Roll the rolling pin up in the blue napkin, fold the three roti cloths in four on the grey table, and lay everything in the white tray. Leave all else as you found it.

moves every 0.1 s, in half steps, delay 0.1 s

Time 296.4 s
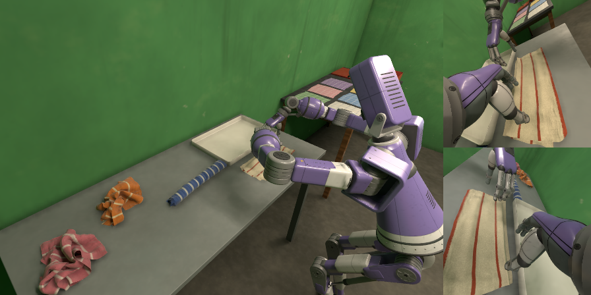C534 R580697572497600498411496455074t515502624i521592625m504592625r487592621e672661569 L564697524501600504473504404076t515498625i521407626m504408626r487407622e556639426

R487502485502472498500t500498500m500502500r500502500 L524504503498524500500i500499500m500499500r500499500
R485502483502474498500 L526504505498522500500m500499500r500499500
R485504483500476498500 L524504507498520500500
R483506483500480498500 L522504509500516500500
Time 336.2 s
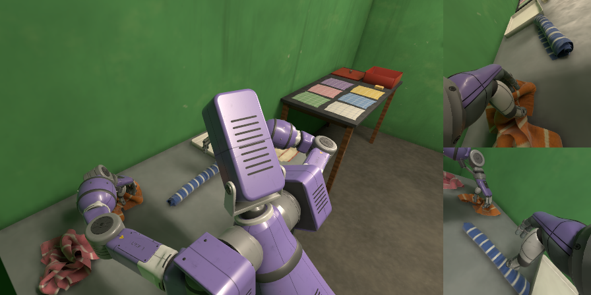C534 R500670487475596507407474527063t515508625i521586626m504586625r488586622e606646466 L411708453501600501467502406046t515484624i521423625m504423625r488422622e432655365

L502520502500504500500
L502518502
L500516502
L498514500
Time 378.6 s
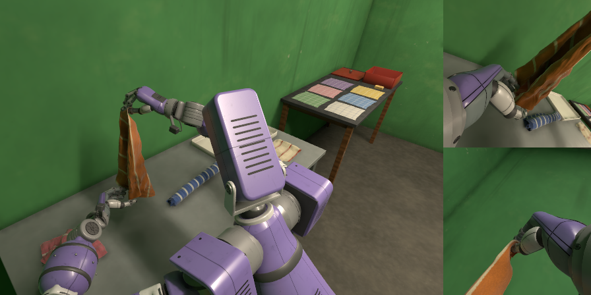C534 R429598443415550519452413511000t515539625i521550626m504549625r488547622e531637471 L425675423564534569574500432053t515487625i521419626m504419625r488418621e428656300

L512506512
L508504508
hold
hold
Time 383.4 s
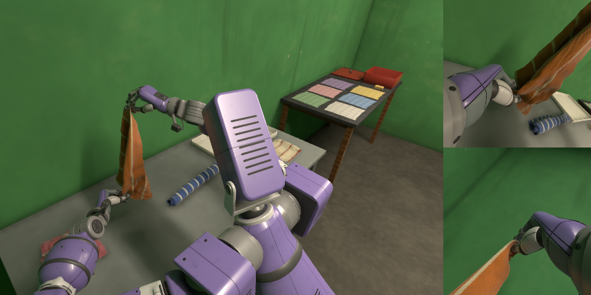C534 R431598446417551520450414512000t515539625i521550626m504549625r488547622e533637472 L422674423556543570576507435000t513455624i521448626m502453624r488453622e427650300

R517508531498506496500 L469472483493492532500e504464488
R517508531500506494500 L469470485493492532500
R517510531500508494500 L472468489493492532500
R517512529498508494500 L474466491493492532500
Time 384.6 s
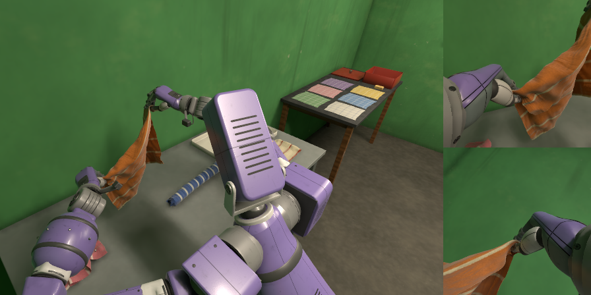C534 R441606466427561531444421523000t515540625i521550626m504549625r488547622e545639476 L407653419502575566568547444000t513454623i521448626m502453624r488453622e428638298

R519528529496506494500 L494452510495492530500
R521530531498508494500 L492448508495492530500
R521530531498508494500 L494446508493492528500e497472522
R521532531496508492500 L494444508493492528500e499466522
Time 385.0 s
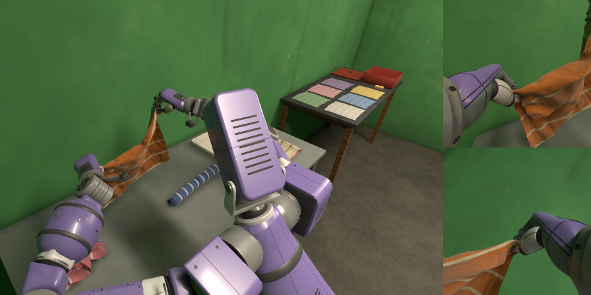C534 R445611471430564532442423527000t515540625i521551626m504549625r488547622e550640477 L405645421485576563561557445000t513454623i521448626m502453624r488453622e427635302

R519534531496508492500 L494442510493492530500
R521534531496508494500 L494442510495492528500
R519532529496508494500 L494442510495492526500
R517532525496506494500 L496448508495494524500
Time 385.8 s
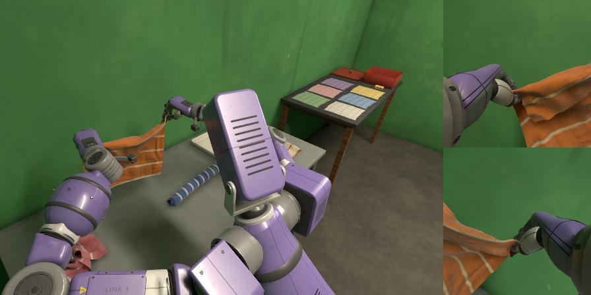C534 R452624482439571536439429536000t515540625i521551626m504549625r488547622e558645478 L402624423455571555545570445000t513454623i521448626m502453624r488453622e427625310

R500500500
hold
hold
hold
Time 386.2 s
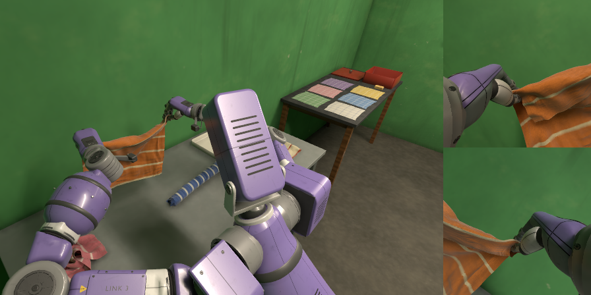C534 R452624482439571536439429536000t515540625i521551626m504549625r488547622e558645479 L402624423455571554545571446000t513454623i521448626m502453624r488453622e427625310

hold
hold
hold
hold
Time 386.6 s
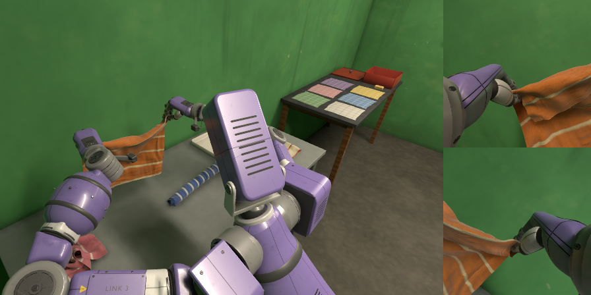C534 R452624482439571536439429536000t515540625i521551626m504549625r488547622e558645479 L402624423455571554545571446000t513454623i521448626m502453624r488453622e427625310

B500499500
B499497500
B498494500
B497491500
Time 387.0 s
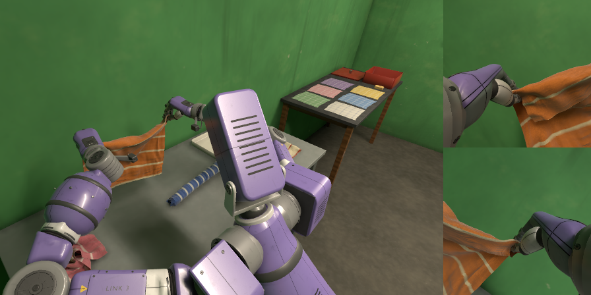C534 R453624482439571536439429536000t515540625i521551626m504549625r488547622e559645479 L402624424455571554545571446000t513454623i521448626m502453624r488453622e427625311

B497488500
L502500500 B496485500
B495483500
B494480500
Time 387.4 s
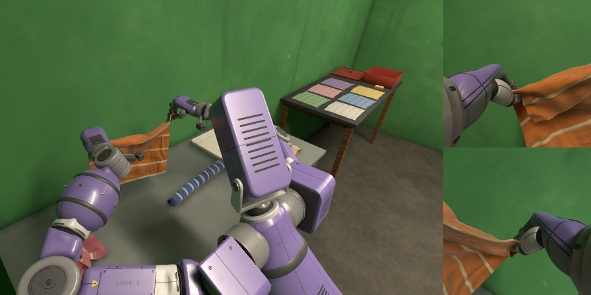C534 R457624485439571536439429536000t515540625i521551626m504549625r488547622e563645481 L407624427455571554545571446000t513454623i521448626m502453624r488453622e431625313

B493478501
B493475501
B492473500
B491470500
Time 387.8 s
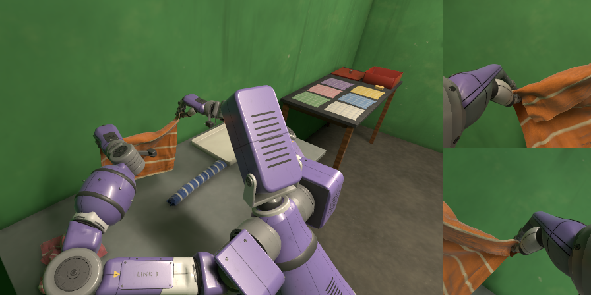C534 R465624490439571536439429536000t515540625i521551626m504549625r488547622e570645486 L415624431455571554545571446000t513454623i521448626m502453624r488453622e439625318

B491468500
B490466501
B490465500
B489464500
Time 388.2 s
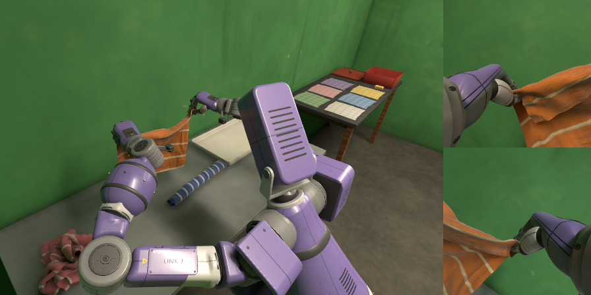C534 R477624497439571536439429536000t515540625i521551626m504549625r488547622e582645493 L427624439455571554545571446000t513454623i521448626m502453624r488453622e450625325

B489461500
B488460501
B488459501
B488459500
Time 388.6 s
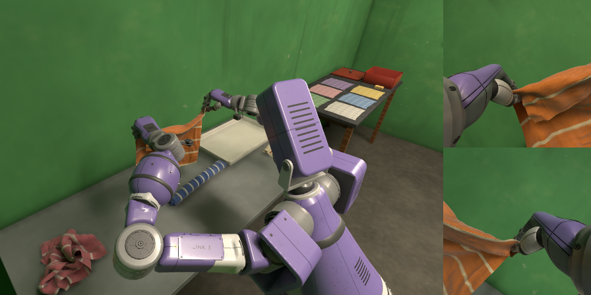C534 R491624506439571535439429536000t515540625i521551626m504549625r488547622e595645502 L441624448455571554545571446000t513454623i521448626m502453624r488453622e464625333

B488459500
B488458500
B488457501
B488457501
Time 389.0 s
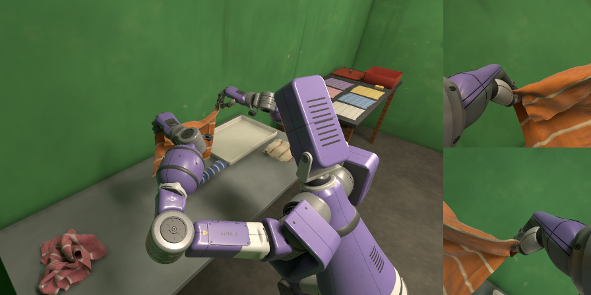C534 R505624516439571536439429536000t515540625i521551626m504549625r488547622e610645511 L455624457455571554546571446000t513454623i521448626m502453624r488453622e479625343

B487458501
B487459500
B488459500
B489459500
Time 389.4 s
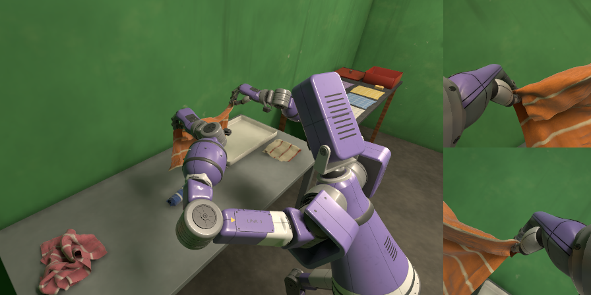C534 R519624524439571535439429536000t515540625i521551626m504549625r488547622e625645521 L469624465454571554546571446000t513454623i521448626m502453624r488453622e494625352

B489460501
B489462501
B489463500
B489465500
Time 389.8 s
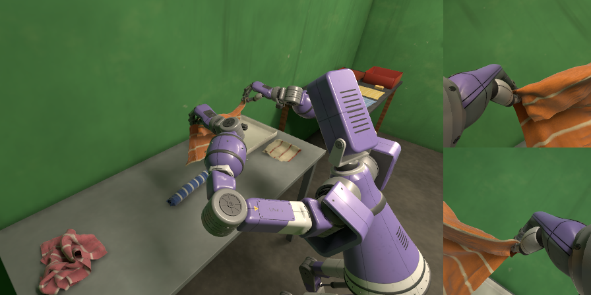C534 R534624534439571535439429536000t515540625i521551626m504549625r488547622e639645531 L485624475454571554546571446000t513454623i521448626m502453624r488453622e508625361

B490466500
B491468501
B491470500
B492473500
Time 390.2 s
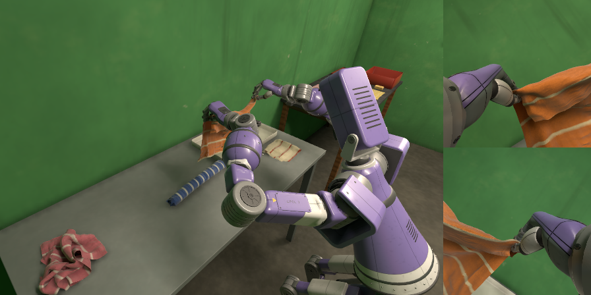C534 R546624542439571535439429536000t515540625i521551626m504549625r488547622e651645539 L497624483454571554546571446000t513454623i521448626m502453624r488453622e521625369

B493475500
B494477501
B494480500
B494482500
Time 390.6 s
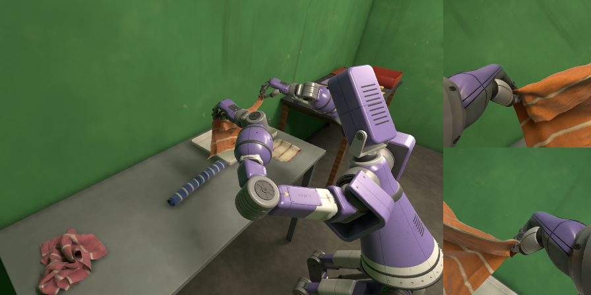C534 R555624548439571535439429535000t515540625i521551626m504549625r488547622e660645545 L505624489454571554546571446000t513454623i521448626m502453624r488453622e530625375

B495485500
B496488500
B498491500
B499494500
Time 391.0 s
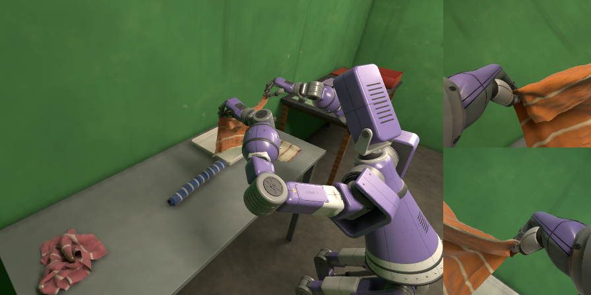C534 R561624551439571535439429536000t515540625i521551626m504549625r488547622e666645548 L511624492454571554546571446000t513454623i521448626m502453624r488453622e536625379

B499497500
hold
hold
hold
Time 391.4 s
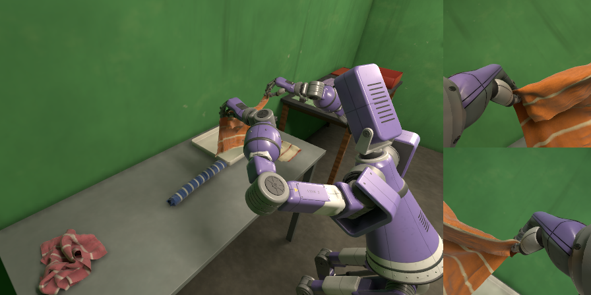C534 R562624551439571535439429536000t515540625i521551626m504549625r488547622e668645549 L512624492454571554546571446000t513454623i521448626m502453624r488453622e537625380

hold
hold
hold
hold
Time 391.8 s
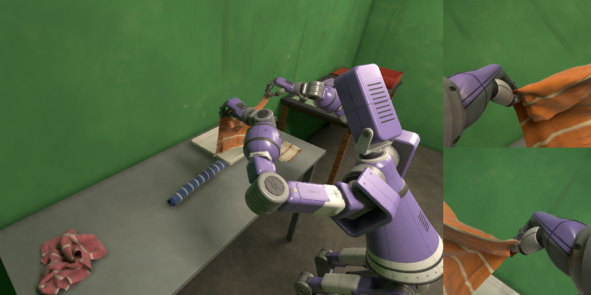C534 R561624551439571535439429536000t515540625i521551626m504549625r488547622e668645549 L512624492454571554546571446000t513454623i521448626m502453624r488453622e537625380

hold
hold
hold
hold
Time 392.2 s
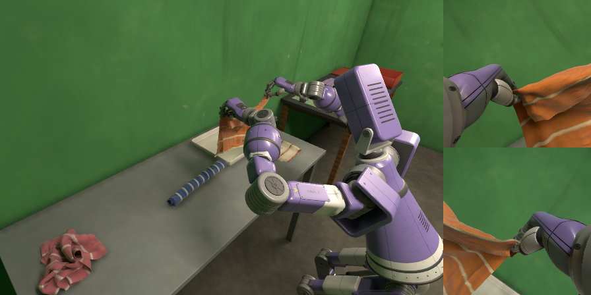C534 R561624551439571535439429536000t515540625i521551626m504549625r488547622e668645549 L512624492454571554546571446000t513454623i521448626m502453624r488453622e537625380

hold
hold
R500504500 L500508498
R498510498500502500500 L498520498498498500500
R496520496500506498500 L496538496498496498500
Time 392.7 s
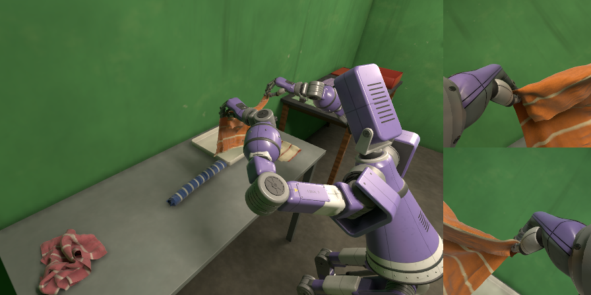C534 R561624551439571535439429536000t515540625i521551626m504549625r488547622e668645549 L512624492454571554546571446000t513454623i521448626m502453624r488453622e537625380

R494526494498506498500 L494550494496494496500
R494532492498506498500 L492562492496494496500
R496536492498508496500 L492564490494494496500
R496538492496508494500 L494564492494494496500e498514494
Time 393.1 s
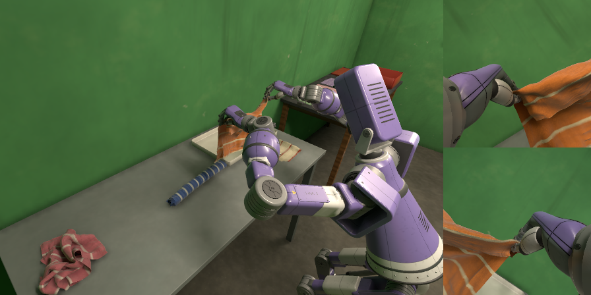C534 R561629550441572537439430538000t515540625i521551626m504549625r488547622e666647549 L511634491454573551549568446000t513454623i521448626m502453624r488453622e537629379

R496538494496508494500 L494562492494494494500
R498536494496506494500 L496558492494494494500
R498534494496504494500 L498556492492496494500
R500534494494504494500 L498552494492496494500
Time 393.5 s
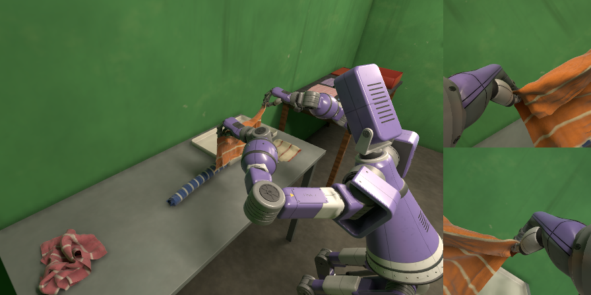C534 R560636549446575538439434543000t515540625i521550626m504549625r488547622e664650548 L510647489455576546554564446000t513454623i521448626m502453624r488453622e536633378

R502536494494502492500 L500548496492498494500
R504534494494502492500e504502500 L504544494492498492500
R508532492494502492500 L508540492492500492500
R515532487492500492500 L515538487492500492500
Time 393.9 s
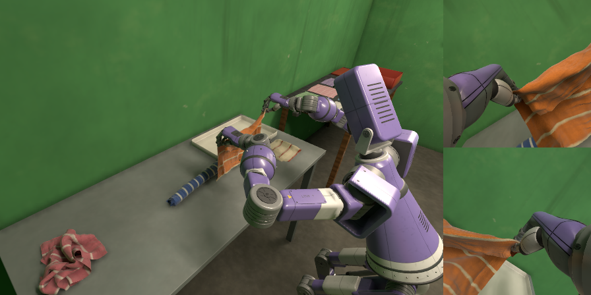C534 R561644548450579536436438547000t515540625i521551626m504549625r488547622e664652548 L510657488458581541558559444000t513454623i521448626m502453624r488453622e536636378

R521536481492500490500 L521536483490500492500
R525532479492500488500 L525532479490500492500
R529532475491500486500 L527530477490500492500
R527530477490500488500 L525530477490500492500
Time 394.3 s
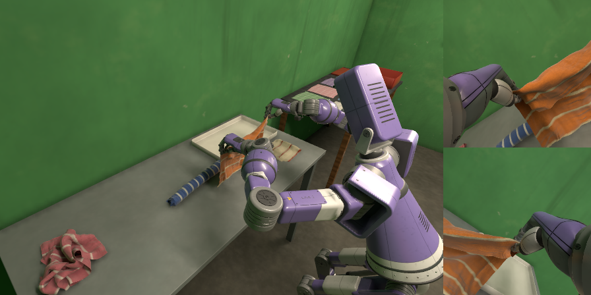C534 R565651544456584532433445550000t515540625i521551626m504549625r488547622e666653548 L514664484463586536561552440000t513454623i521448626m502453624r488453622e536637377

R527532477490500488500e508502500 L525532477490500490500e502496490
R525534479490500488500e510498500 L525534479488500490500
R525532479491500486500 L525532481488500490500
R523530479491500486500 L525532481488500490500
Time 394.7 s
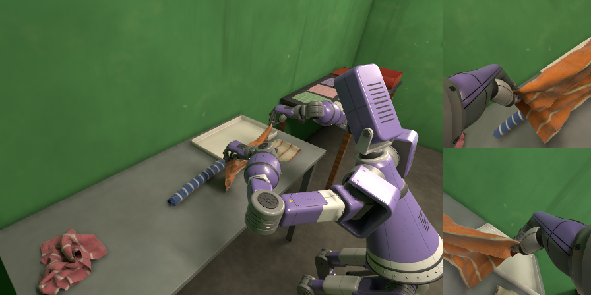C534 R571658539464589527428455553000t515540625i521551626m504549625r488547622e668653549 L519671480469590531564544437000t513454623i521448626m502453624r488453622e537637374

R523532479489500486500 L523532479490500490500
R523532479488500488500 L523530479490500490500
R525532479488500488500 L525532479488500490500
R523532481491500486500 L525532481488500490500
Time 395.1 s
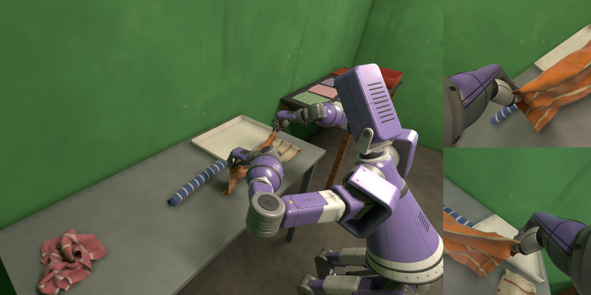C534 R576664535472594520424466556000t515540625i521551626m504549625r488547622e669654549 L525678475476594524567535434000t513454623i521447626m502453624r488453622e537638373

R523532481491500486500 L523530481490500490500
R523532479491500486500 L521530481490500490500
R523532479489500486500 L521530481490500492500
R523532479488500488500 L521528483490500492500
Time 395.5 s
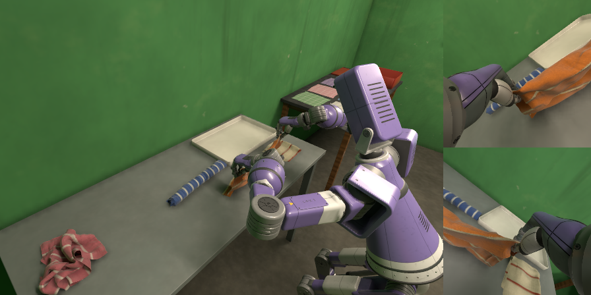C534 R581671530482597514422477558000t515540625i521551626m504549625r488547622e670655548 L530684471483597518569525432000t513454623i521447626m502453624r488453622e537639372

R523534479490500488500 L519528483492500492500
R523532481490500488500 L519526485492500492500
R523534481491500486500 L519526483492500492500
R523534481491500486500 L519526485492500492500
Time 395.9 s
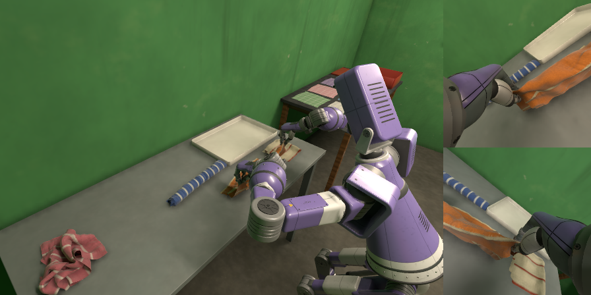C534 R586678526490599507420488559000t515540625i521551626m504549625r488547622e671657548 L534690467488599512570517431000t513453623i521447626m502453625r488453622e537640371

R523534479490500488500 L519528485492500494500
R523534479490500488500e506504500 L519526485492500494500e500498502
R523534479490500488500 L517526485492500494500
R523532481490500488500 L517522487492500494500
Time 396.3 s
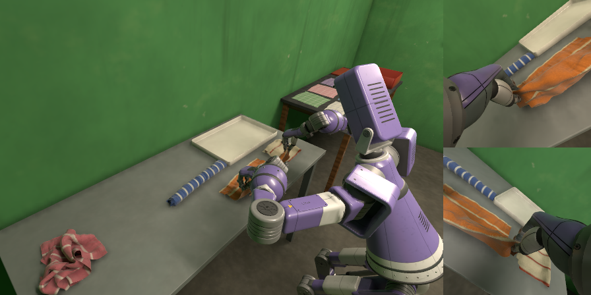C534 R591685522499600500420499559000t515540625i521551626m504549625r488547622e672658548 L538696464493600507571510430000t513453623i521447626m502453625r488453622e537641371

R523532481490500488500 L515522487492500492500
R523534481490500488500 L514522489492500492500
R523534479492500488500 L512520488492500494500
R523532479492500490500 L512516490492500494500
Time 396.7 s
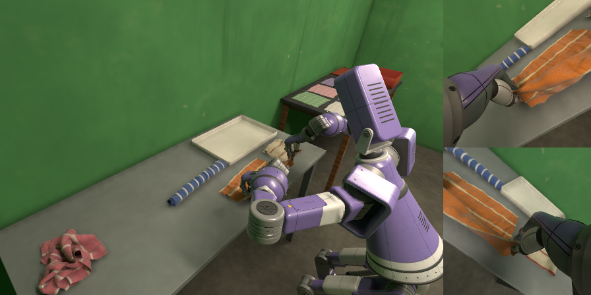C534 R596692517508600494420510559000t515540625i521551626m504549625r488547622e673660548 L541700461498600502572502430000t513453623i521447626m502453625r488453622e537642371

R523530481492500490500 L512516490492500494500
R521530481492500490500 L510516490494500492500
R521530481492500490500 L510516490494500492500
R521530481492500490500 L508512490492500494500
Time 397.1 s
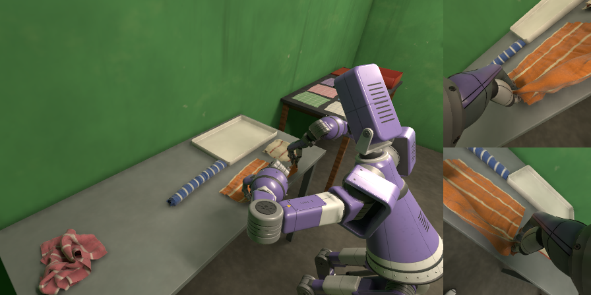C534 R601698513515598489421519558000t515540625i521551626m504549625r488547622e674663547 L544704459503600497571496430000t513453623i521447626m502453625r488453622e537643371

R523530483492500490500 L508512492492500494500
R519526483492500492500 L508510494494500494500
R517522485494500494500 L506508494494500494500
R512516488496500494500 L504504496
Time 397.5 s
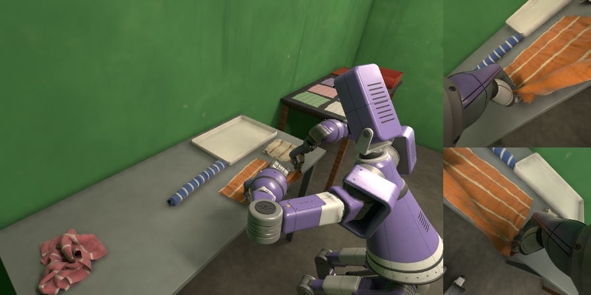C534 R606704509522596484423527557000t515540625i521551626m504549625r488547622e675666547 L546706457508599493571489431000t513453623i521447626m502453625r488453622e537643372

R508512494 L502504498496500498500
R504506496498500498500
hold
R500500500
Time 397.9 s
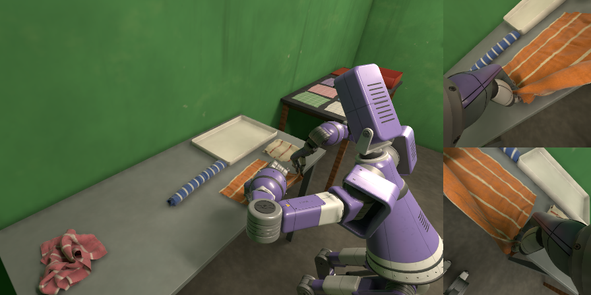C534 R608706508525595482423530557000t515540625i522551626m504549625r488547622e676667546 L547707456510599490571486431000t513453623i521447626m502453625r488453622e537643372

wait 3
Rt504533483i497479490m501492495r500501500 Lt505473486i498522490m503507496r500499500
Rt502519491i499493497m500501498r499508500 Lt504488494i499508497m502499499r500496500
Rt500495498i500511501m500511500r499518501 Lt502512501i500492499m501484501r499482501
Rt500481500i499520500m500521501r499522501 Lt501524502i500484499m500480501r499478501
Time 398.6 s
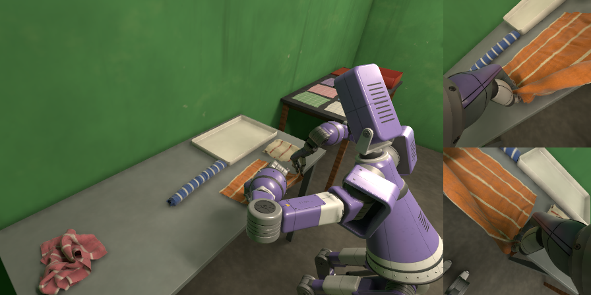C534 R608706508525595482423531556000t515541625i522551626m504550625r488549622e676667546 L547707456510599490571486431000t514453623i521446627m504451625r488452622e537643372

Rt500477500i499519499m500520500r501514500 Lt500527502i499482498m500482500r500484500
Rt500483501i499514499m500513500r501508499 Lt500520501i499485499m500486500r501492499
Rt500494500i500505499r501505499 Lt500508500i500494500m500493500r501495499
Lt500501500i500499500m500497500
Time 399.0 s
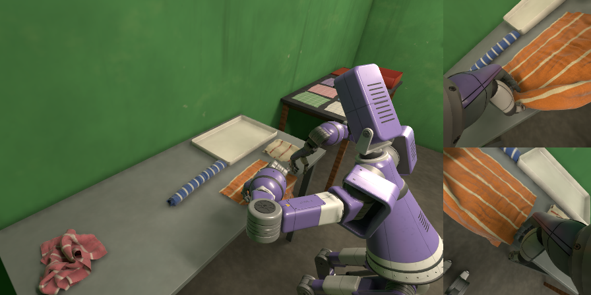C534 R608706508525595482423531556035t515521624i521572626m504571625r488569622e676667546 L547707456510599490571486431033t515478624i521428625m504431625r487431622e537643372

Rt500501500 Lr500497500
Li500501500
hold
hold
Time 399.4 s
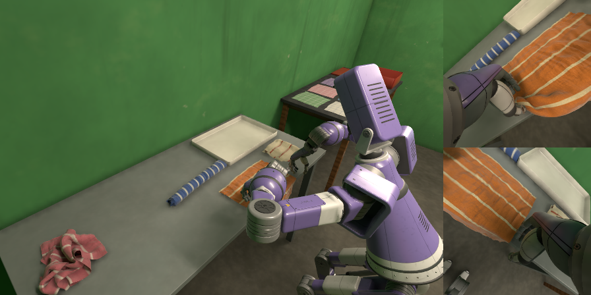C534 R608706508525595482423531556036t515521624i521573625m504572625r488573622e676667546 L547707456510599490571486431037t515479624i521427625m504427625r488427622e537643372

hold
R500494500t500499500r500501500 L500494500t500501500r500499500
R500488500t500498500i500502500m500502500r500503500 L500486500500498500500t500502500i500498500m500498500r500498500
R496476502 L496476500r500498500
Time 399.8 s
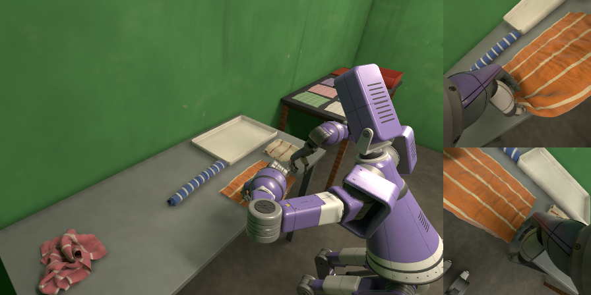C534 R608706508525595482423531556036t515521624i521573625m504572625r488573622e676667546 L547707456510599490571486431036t515479624i521428625m504427625r488427622e537643372

R492468504502500502500t500497500i500503500m500503500r500503500e490480506 L494468500502496500500t500503500i500497500m500497500r500498500
R488466508504500504500 L490466502502496502500r500498500
R486470509504500504500t500497500i500502500m500503500r500502500 L488470504502496502500t500503500i500498500m500498500r500498500
R477478515504500506500i500502500 L484480507502496502500i500498500m500498500r500497500
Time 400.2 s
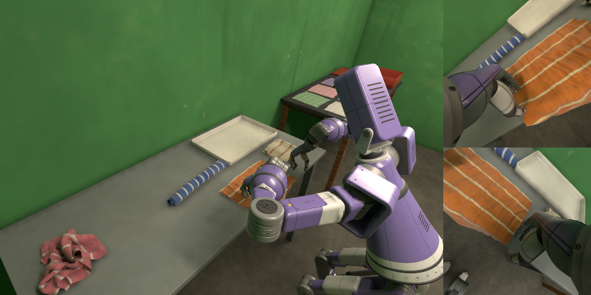C534 R606700508523596483423529557042t515518624i521576625m504575625r488576622e674663547 L546701457510599491573487432042t515482624i521425625m504425625r488424622e537641371

R469486519506500506500t500497500i500502500m500502500r500502500 L478490511504494504500t500502500i500498500m500498500
R457490526508500508500i500502500m500502500r500502500 L469494519504494504500t500502500i500498500m500498500r500498500e496492510
R449492534510500510500t500498500i500502500m500502500r500503500 L465496523504496506500t500502500i500498500m500498500r500498500
R438492540509502514500i500502500 L459494528506496506500t500502500i500498500m500498500r500498500
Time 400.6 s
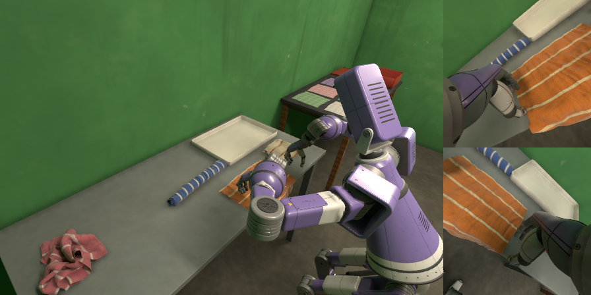C534 R600697512519597487422523558047t515515624i521578625m504578625r488578622e670662547 L541698459508600494575490435047t515484624i521422625m504422625r488422622e537640372

R436494542509502514500t500498500i500502500m500502500 L459498528506496506500t500502500i500498500m500498500r500498500
R434496541510502512500m500501500 L457498528506496506500
R436498542510502512500t500499500 L459498528506496506500
R440498538508502510500e472496497 L463498527504496504500
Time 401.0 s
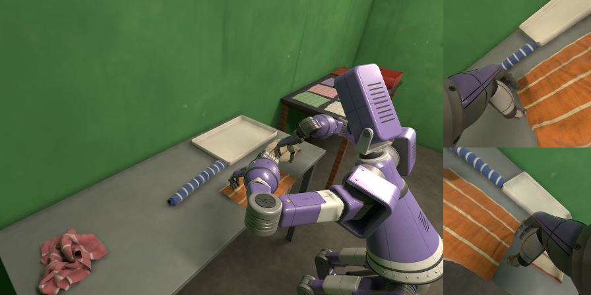C534 R589696519511599492421514560051t515514624i521580625m504580625r488580622e665663547 L534697464504600497577495436051t515486624i521420625m504420625r488420622e536639376

R449502532506500508500 L467502525502496504500
R451506530506500508500 L469506523
R455514528506502506500 L471512521502498502500e495500514
R457520528504502506500 L473516519e497498518
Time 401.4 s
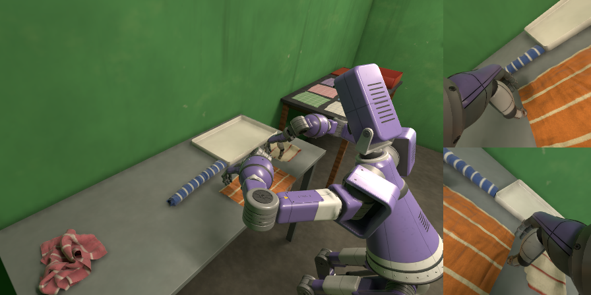C534 R575696528504600497421505561052t515513624i521580625m504580625r488580622e660663546 L525697470501600499579499439051t515486624i521420625m504420625r488419622e535640380

R457524526504502504500 L473520519502498502500
R463524525504502504500 L477520517
R469528519 L481524513502500502500
R475520515 L486516509
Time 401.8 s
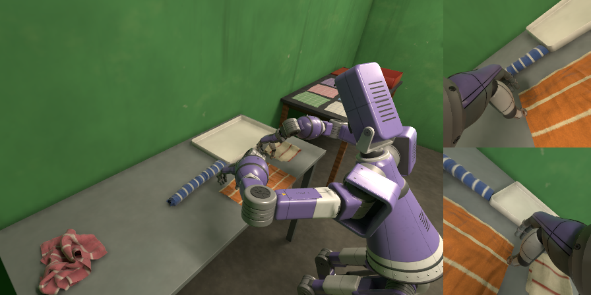C534 R566701533502600500421502562052t515513624i521580625m504580625r488580622e656665544 L520701474500600500580500439051t515486624i521420625m504420625r488419622e534640384

R484512509502500502500 L492510508
R492506504 L498504504
R500502502500500502500
hold
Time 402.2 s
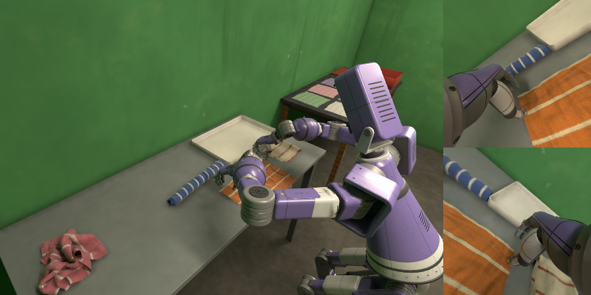C534 R563704535500600501421500562052t515513624i521580625m504580625r488580622e654666543 L518704475499600501579501439051t515486624i521420625m504420625r488419622e534642385

hold
R500502498 L498502500
R502506498500502500500 L498506500
R504512496 L500512500
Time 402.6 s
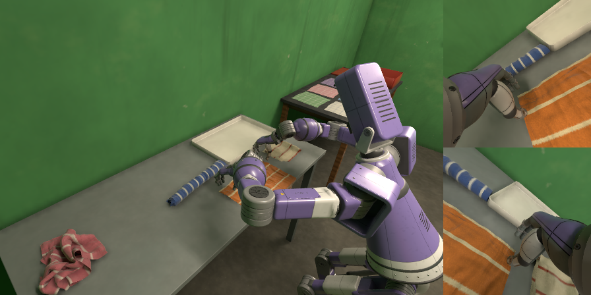C534 R563704535500600500422500562052t515513624i521580625m504580625r488580622e654667543 L518704475499600501579501439051t515486624i521420625m504420625r488419622e534642385

R506516494500504500500 L500518500500502500500
R508520494500504500500 L500522500
R510524492500504500500 L498524498500502500500
R510526492500504500500 L500524498500502500500
